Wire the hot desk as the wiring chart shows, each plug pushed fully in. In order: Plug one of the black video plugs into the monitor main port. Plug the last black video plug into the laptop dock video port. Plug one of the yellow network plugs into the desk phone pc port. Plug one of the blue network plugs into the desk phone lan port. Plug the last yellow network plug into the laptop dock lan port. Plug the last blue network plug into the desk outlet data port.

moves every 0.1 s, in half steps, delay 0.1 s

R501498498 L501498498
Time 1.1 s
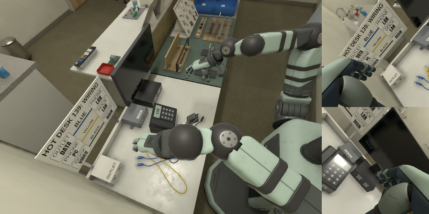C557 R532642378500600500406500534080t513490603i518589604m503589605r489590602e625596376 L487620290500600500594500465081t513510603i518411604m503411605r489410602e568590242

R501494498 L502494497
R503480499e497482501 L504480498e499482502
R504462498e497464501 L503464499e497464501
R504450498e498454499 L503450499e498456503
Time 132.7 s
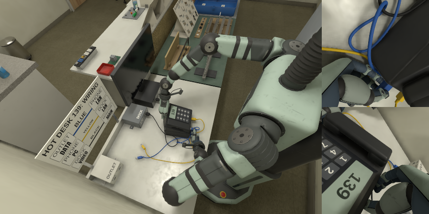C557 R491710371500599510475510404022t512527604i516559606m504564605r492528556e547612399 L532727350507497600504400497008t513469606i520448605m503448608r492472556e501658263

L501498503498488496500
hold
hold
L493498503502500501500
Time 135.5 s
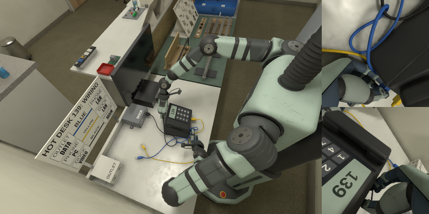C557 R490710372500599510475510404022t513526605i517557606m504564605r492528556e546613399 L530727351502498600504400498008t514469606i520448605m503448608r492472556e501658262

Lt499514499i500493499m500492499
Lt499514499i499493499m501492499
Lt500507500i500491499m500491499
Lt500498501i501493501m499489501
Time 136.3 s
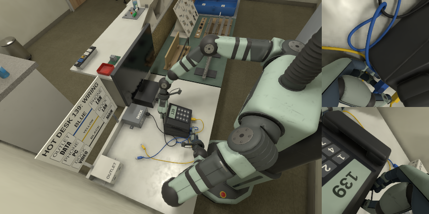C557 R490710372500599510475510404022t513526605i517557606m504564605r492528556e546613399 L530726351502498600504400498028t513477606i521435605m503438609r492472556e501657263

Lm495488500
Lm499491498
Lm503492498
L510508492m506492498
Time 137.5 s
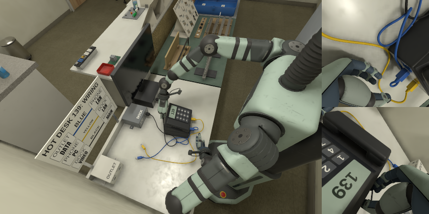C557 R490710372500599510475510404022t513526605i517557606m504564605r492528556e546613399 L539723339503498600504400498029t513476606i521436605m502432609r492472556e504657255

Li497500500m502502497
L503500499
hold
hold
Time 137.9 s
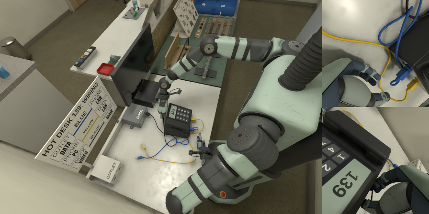C557 R490710372500599510475510404022t513526605i517557606m504564605r492528556e546613399 L539723339503497600504400497025t513474605i518436605m503436605r492472556e505657255

hold
hold
hold
R505482513496504499500 L497496498493506500500
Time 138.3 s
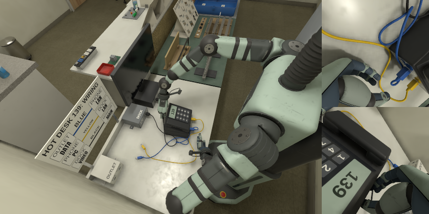C557 R490710372500599510475510404022t513526605i517557606m504564605r492528556e546613399 L539723339503497600504400497025t513474605i518436605m504435605r492472556e505657255

R511466527492510497500 L495490497484512502500
R523452537493514493500 L492486497476516500500e473450489
R540450537495514489500 L491484496471520500500
R556452528498512489500 L490482493470524501500
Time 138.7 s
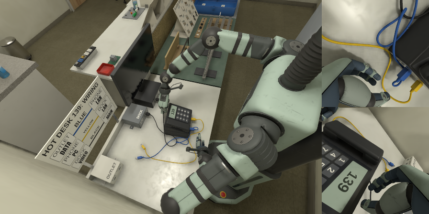C557 R493703378504600506468507406022t513526605i517557606m504564605r492528556e549608403 L537721339512511599504401510025t513474605i518436605m504435605r492472556e501651253

R569462515503508488500 L490484493470524501500
R576470508506506487500 L489484495467522502500
R580478503505506489500e525448512 L489484495467522502500
R581482502500506493500 L488482497470522501500
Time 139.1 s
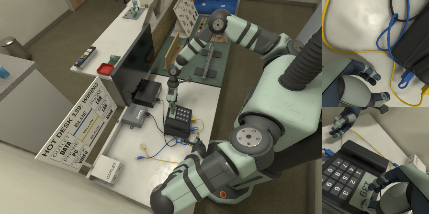C557 R508695381513599508463513408022t513526605i517557606m504564605r492528556e554593407 L535719337528533590509405531025t513474605i518436605m504435605r492472556e494638255

R583484503496508495500 L488482499468522500500
R584488504493510496500 L487482498467522502500
R583490503489512498500 L488484497467522502500
R583492503486514500500 L488484497467520502500
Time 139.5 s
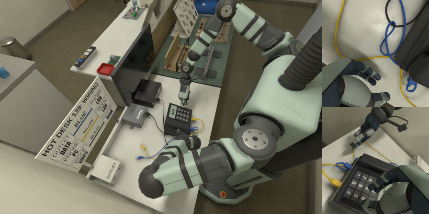C557 R523693382517598505458512410022t513526605i517557606m504564605r492528556e561584412 L533716335539550577515413548025t513474605i518436605m504435605r492472556e487628267

R583494503483516503500 L485484497464520503500
R569496501488514504500 L485482497466520504500
R550496500491510503500 L482482498465518505500
R526498498 L480482494465516505500
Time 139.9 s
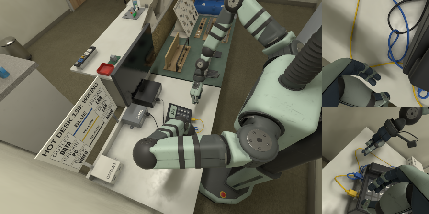C557 R540691382515599492448501415022t513526605i517557606m504564605r492528556e570581422 L529712334549569553527430566025t513474605i518436605m504435605r492472556e483618285

R508498498 L476482493467516506500e510472572
L471482493467516509500
L465482491468514512500
L450480485472512520500
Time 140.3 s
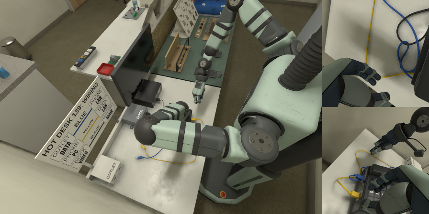C557 R542691382515599491447500415022t513526605i517557606m504564605r492528556e572581424 L523709331549582528538450578025t513474605i518436605m504435605r492472556e484611300

R503500499 L434480480478508526500
L422486476490502532500
L413494475503498536500e503470495
L408502479510498536500e500476486
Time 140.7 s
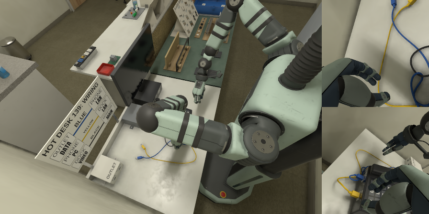C557 R542691382515599491447500415022t513526605i517557606m504564605r492528556e572581424 L507706327532593516549469581025t513474605i518436605m504435605r492472556e487605307

L405510484511498537500
L406522492507502536500
L405530501503506536500
L411538507494512534500
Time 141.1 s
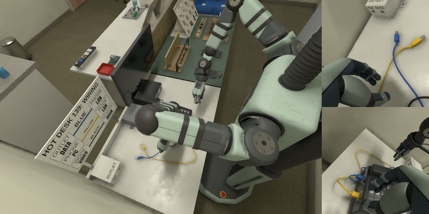C557 R542691382515599491447500415022t513526605i517557606m504564605r492528556e572581424 L488709324510597521555477580025t513474605i518436605m504435605r492472556e486603305

L417544512488514533500
L424546516484516530500
L430544518483518529500
L448534516485516522500
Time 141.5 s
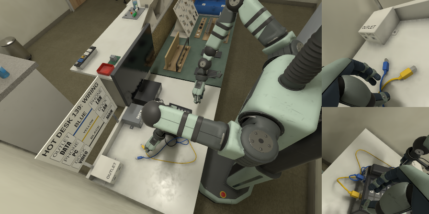C557 R542691382515599491447500415022t513526605i517557606m504564605r492528556e572581424 L466719326486598512567500574025t513474605i518436605m504435605r492472556e488613315

L466526511489510517500
L482514505494506508500
hold
hold
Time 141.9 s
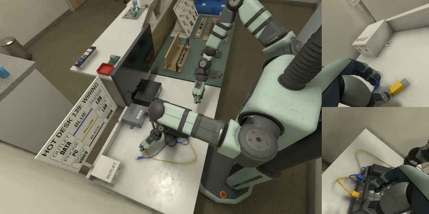C557 R542691382515599491447500415022t513526605i517557606m504564605r492528556e572581424 L459724328478597507572512569025t513474605i518436605m504435605r492472556e492621322

hold
hold
hold
R501500498 L502500497
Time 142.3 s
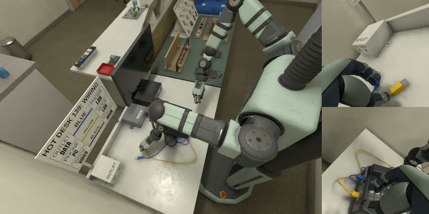C557 R542691382515599491447500415022t513526605i517557606m504564605r492528556e572581424 L459724328478597507572512569025t513474605i518436605m504435605r492472556e492621322

hold
R501500498
L501498498
hold
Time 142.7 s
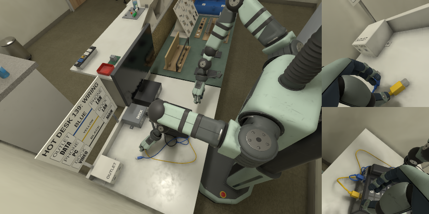C557 R542691382515599491447500415022t513526605i517557606m504564605r492528556e572581424 L459724328478597507572512569025t513474605i518436605m504435605r492472556e492621322

L500500500499500502500
L489508502499504502500
L478518504499508502500
L481530504502508501500
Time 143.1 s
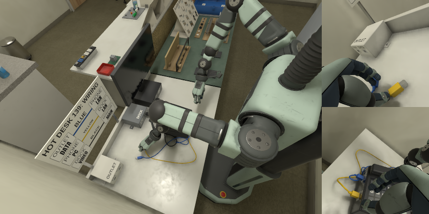C557 R542691382515599491447500415022t513526605i517557606m504564605r492528556e572581424 L457725328477597507573513567025t513474605i518436605m504435605r492472556e492622323

L491540503502506501500
L497536501
L500524500
L503512499
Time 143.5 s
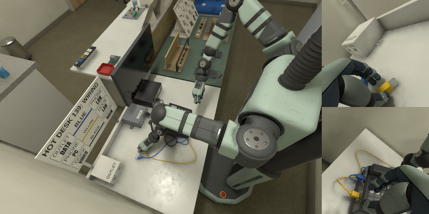C557 R542691382515599491447500415022t513526605i517557606m504564605r492528556e572581424 L455733329477597508575513565025t513474605i518436605m504435605r492472556e493629323

hold
Lt499500499
hold
Lt500492499i500507500m500506500
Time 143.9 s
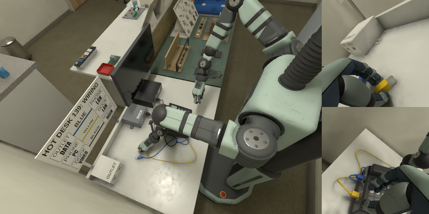C557 R542691382515599491447500415022t513526605i517557606m504564605r492528556e572581424 L455734329477597508575513565025t513473605i518436605m504435605r492472556e494630323

Lt502486497i501507501m499508502
Li501509500m499508501
Lt501492498i500510499m500510500
Lt501490497i500512498m501511498
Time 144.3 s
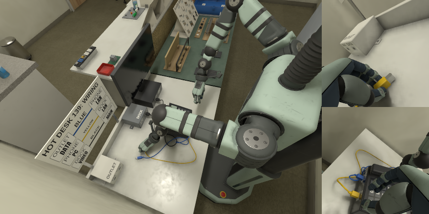C557 R542691382515599491447500415022t513526605i517557606m504564605r492528556e572581424 L455734329477597508575513565010t514464603i519441606m503442607r492472556e494630323

Lt502485494i499513497m501512497
Lt502479490i499514496m500513496
Lt503474487i499515495m500512496
Lt502471485
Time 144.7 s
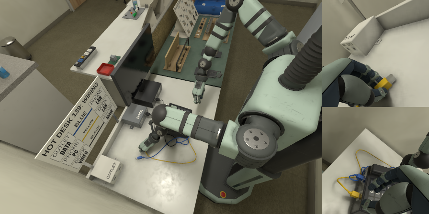C557 R542691382515599491447500415022t513526605i517557606m504564605r492528556e572581424 L455734329477597508575513565007t514466604i519445606m503446607r492472556e494630323

Lt502470483
hold
hold
L500496500506496494500
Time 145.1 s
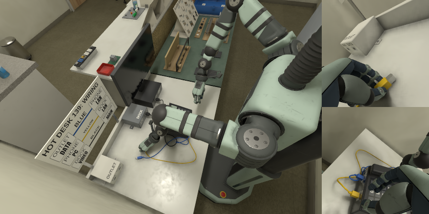C557 R542691382515599491447500415022t513526605i517557606m504564605r492528556e572581424 L455734329477597508575513565007t514464604i520444606m502445608r492472556e494630323

L500492500513492487500
L502488501521488483500
L502486501526486479500
L502484504527486477500
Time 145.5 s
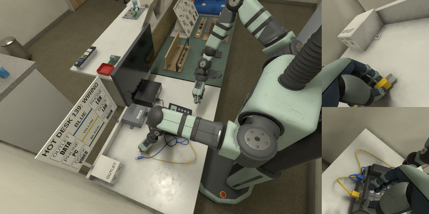C557 R542691382515598491447500415022t513526605i517557606m504564605r492528556e572581424 L455732330485597518571498570007t513464604i520444606m502445608r492472556e491626319

L502482504529484479500
L504484505531484480500
L503484507530484481500
L503484507530484481500
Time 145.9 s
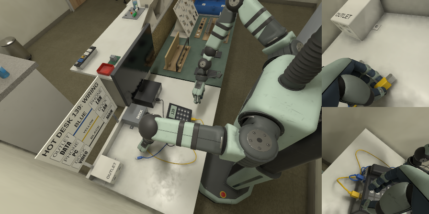C557 R542691382515599491447500415022t513526605i517557606m504564605r492528556e572581424 L456730332496594535562475574007t513464604i520444606m502445608r492472556e486618306

L506484506530484481500
L509486508531484482500
L508486513530484484500
L513484523532484485500
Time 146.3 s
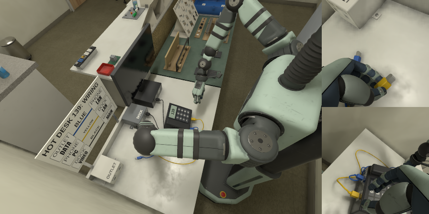C557 R542691382515599491447500415022t513526605i517557606m504564605r492528556e572581424 L457726334503582557546448572007t513464604i520444606m502445608r492472556e483615294

L519484532532484485500
L529486546530484484500
L536490558530484484500
L532494553530486484500
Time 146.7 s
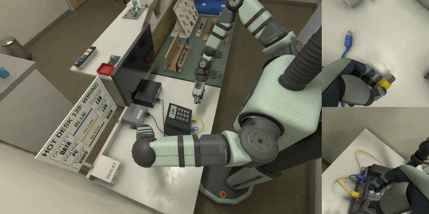C557 R542691382515599491447500415022t513526605i517557606m504564605r492528556e572581424 L461723344503566575531428562007t513464603i520444606m502444608r492472556e483616286

L526496537531486482500
L521498526533484484500
L518500520532484485500
L517498518532484488500
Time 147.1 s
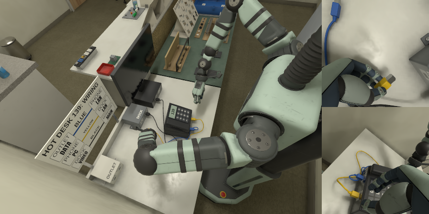C557 R542691382515599491447500415022t513526605i517557606m504564605r492528556e572581424 L466722352500547588515412546007t513464603i520444606m502444608r492472556e483621281

L515498517533484491500
L515500517534484492500
L516500516533484494500
L513500513528488495500
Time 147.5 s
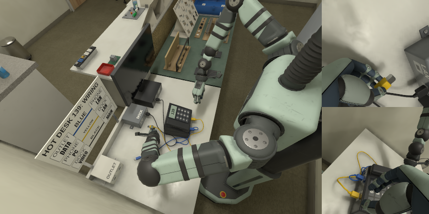C557 R542691382515599491447500415022t513526605i517557606m504564605r492528556e572581424 L469721356492524597504403524007t513464603i520444606m502444608r492472556e485628275

L510498509519492496500
L508498506511496498500
L505498503504498501500
hold
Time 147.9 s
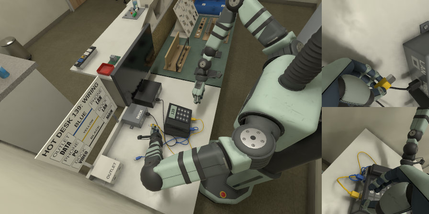C557 R542691382515599491447500415022t513526605i517557606m504564605r492528556e572581424 L470721358487512598500401512007t513464603i520444606m502444608r492472556e487634272

hold
L503498499
hold
hold
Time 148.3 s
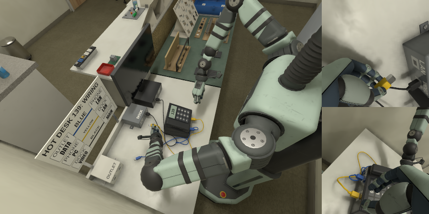C557 R542691382515599491447500415022t513526605i517557606m504564605r492528556e572581424 L470721358487512598501401512007t513464603i520444606m502444608r492472556e487634272

L503498502
hold
hold
hold
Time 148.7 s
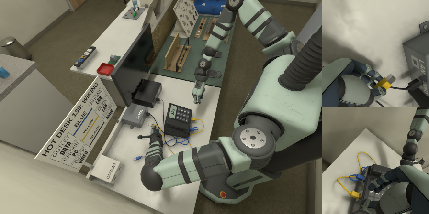C557 R542691382515599491447500415022t513526605i517557606m504564605r492528556e572581424 L470721358487512598501401512007t513464603i520444606m502444608r492472556e487634272

L483508510500514500500
L464518521500528500500
L455522527500534500500
L456520526498532499500
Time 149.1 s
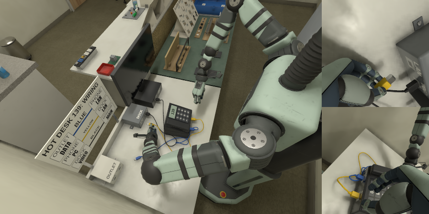C557 R542691382515599491447500415022t513526605i517557606m504564605r492528556e572581424 L465723361500512599502401512007t513464603i520444606m502444608r492472556e486635277

L464514521498522499500
L474506514499512502500
L488500507
hold
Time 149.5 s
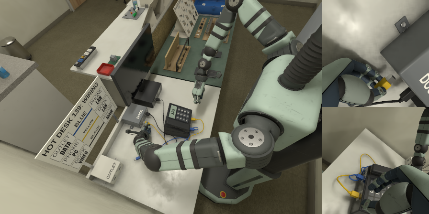C557 R542691382515599491447500415022t513526605i517557606m504564605r492528556e572581424 L458726365515513598504401512007t513464603i520444606m502444608r492472556e487640287

L503498499500500500500
hold
hold
L499498502501498503500
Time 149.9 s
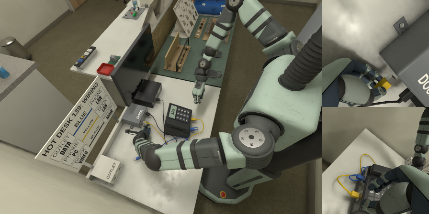C557 R542691382515599491447500415022t513526605i517557606m504564605r492528556e572581424 L458726365515512598504401512007t513464603i520444606m502444608r492472556e487640288

L495498504501498506500
L495498504501498506500
L493498503
L492498504
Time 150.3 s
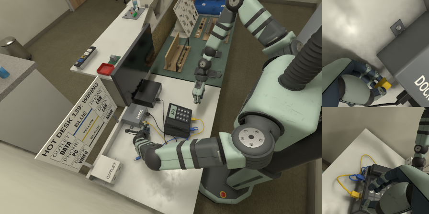C557 R542691382515599491447500415022t513526605i517557606m504564605r492528556e572581424 L457726366513512598507401512007t513464603i520444606m502444608r492472556e487641288

L489496505
hold
hold
hold
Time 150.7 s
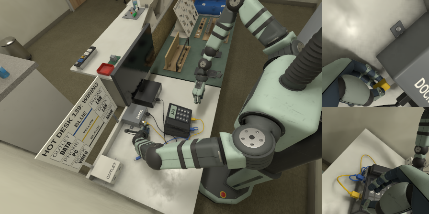C557 R542691382515599491447500415022t513526605i517557606m504564605r492528556e572581424 L456727366514513598506401512007t510463603i520444606m502443609r492472556e488642289

L502494501
L512492496
L514492493502500501500
L514494490
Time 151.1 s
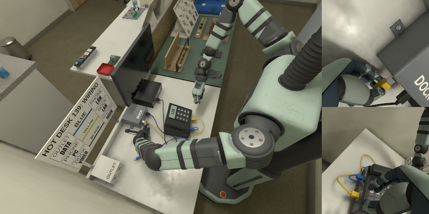C557 R542691382515598491447500415022t513526605i517557606m504564605r492528556e572581424 L457726366513512598506401512007t511463603i520444606m502443609r492472556e487641288

hold
hold
hold
hold
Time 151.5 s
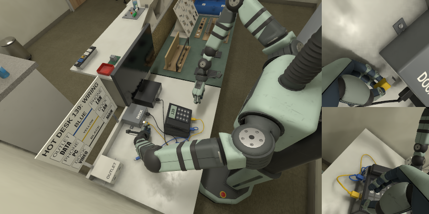C557 R542691382515599491447500415022t513526605i517557606m504564605r492528556e572581424 L458726365513512598507401511007t511463603i520444606m502443609r492472556e487640286

L498498503496498492500
L492496504491496484500
L489496505493496488500
L492498504
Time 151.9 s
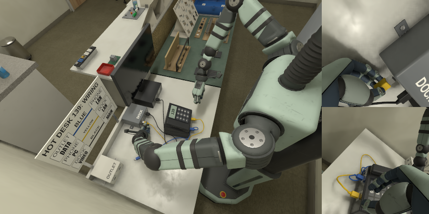C557 R542691382515599491447500415022t513526605i517557606m504564605r492528556e572581424 L457725366512515598499401515007t511463603i520444606m502443609r492472556e487639288

L493498503
L493496503
L494496501
L496496502
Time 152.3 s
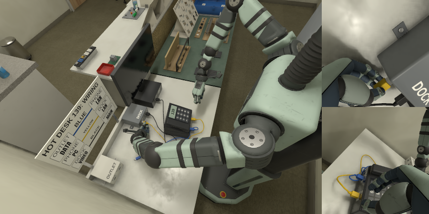C557 R542691382515599491447500415022t513526605i517557606m504564605r492528556e572581424 L456726366513515598498401516007t511463603i520443606m502443609r492472556e487640290

L496496502
hold
hold
L494494501498500496500
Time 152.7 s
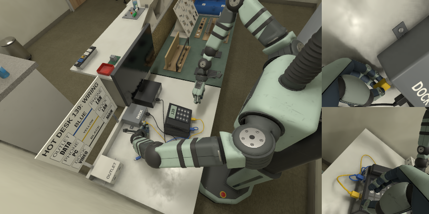C557 R542691382515599491447500415022t513526605i517557606m504564605r492528556e572581424 L456726366513515598498401516007t511463603i520444606m502443609r492472556e487640290

L493492503495498489500
L495494504499492497500
L498498503503486509500
L497500501504496515500
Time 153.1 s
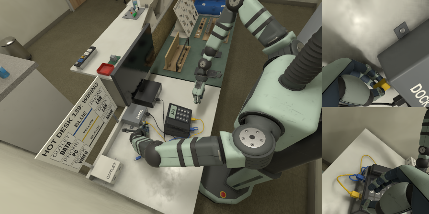C557 R542691382515599491447500415022t513526605i517557606m504564605r492528556e572581424 L455726367511517598494402517007t510463603i520444606m502442609r492472556e487640291

L496498499505508513500
L492496497504516505500
L492496497499516497500
L493494500497504493500
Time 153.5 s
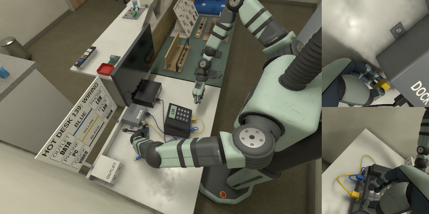C557 R542691382515599491447500415022t513526605i517557606m504564605r492528556e572581424 L455726366516515598500401515007t510463603i520444606m502442609r492472556e487641290

L497494501497490493500
L499494502
hold
L497496501501498503500
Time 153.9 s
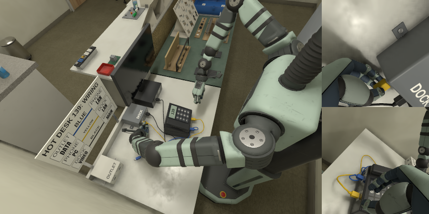C557 R542691382515599491447500415022t513526605i517557606m504564605r492528556e572581424 L455726366514516598496401517007t510463603i520444606m502442609r492472556e487641291

hold
hold
L491494503
L485494504
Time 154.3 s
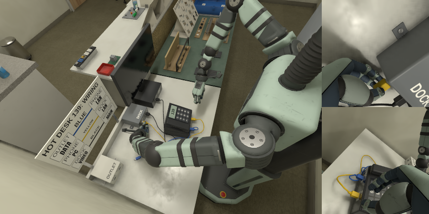C557 R542691382515599491447500415022t513526605i517557606m504564605r492528556e572581424 L455726366513516598496401517007t510463603i520444606m502442609r492472556e487640291

L487496505502498504500
L486496507503496507500
L482498505503500509500
L480496501504508508500
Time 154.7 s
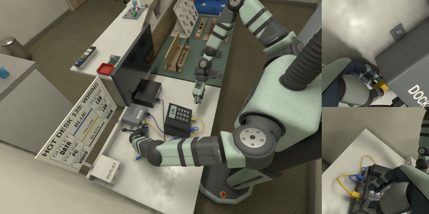C557 R542691382514599491447500415022t513526605i517557606m504564605r492528556e572581424 L454726367512516598497401516007t508462602i520444606m502442609r492472556e488641292

L479492498500510500500
L479488498496508492500
L482486502495498489500
L486486507497488491500
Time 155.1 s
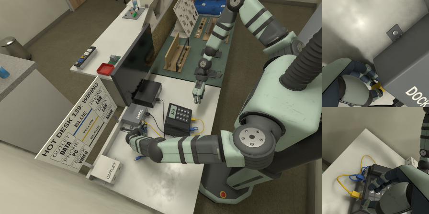C557 R542691382514599491447500415022t513526605i517557606m504564605r492528556e572582424 L453726367520517596494402518006t506462602i520444606m502442609r492472556e489643295

L489488509500482500500
L492492509503482509500
L494496506506492516500
L493500503508502517500
